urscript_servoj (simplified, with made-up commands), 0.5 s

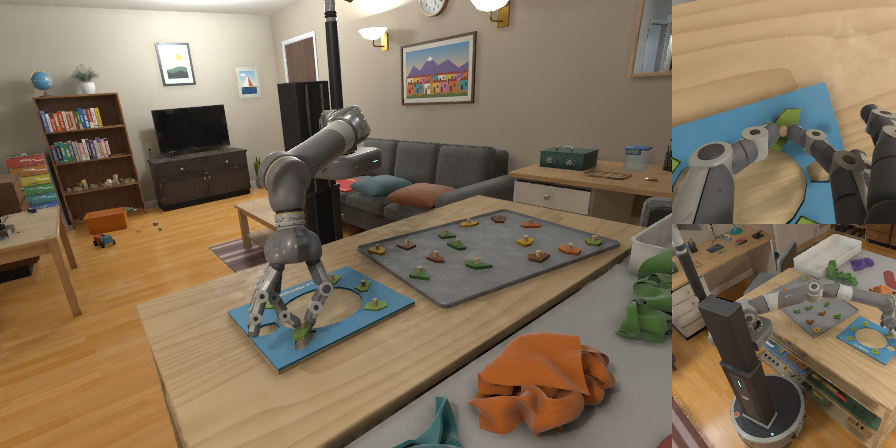R joints 40 84 -67 41 60 75 22, 524 -712 66, 26 -23 -94, -57 -82 4, 7, tips 0 -17 176, 30 95 176, 0 13 178, -30 94 176. Torso joints 791. Base. Camera 1022 -1159 476, -62 72 -32, 77 63 -8
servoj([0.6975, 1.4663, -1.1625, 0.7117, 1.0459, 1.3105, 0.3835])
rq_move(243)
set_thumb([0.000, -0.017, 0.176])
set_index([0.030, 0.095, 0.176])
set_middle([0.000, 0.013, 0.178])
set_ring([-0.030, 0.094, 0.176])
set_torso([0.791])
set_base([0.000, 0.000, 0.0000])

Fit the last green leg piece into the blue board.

servoj([0.7050, 1.4912, -1.1425, 0.7035, 1.0609, 1.2768, 0.3823])
rq_move(255)
set_thumb([0.000, -0.012, 0.174])
set_middle([0.000, 0.005, 0.175])
set_base([0.000, 0.000, -0.0001])
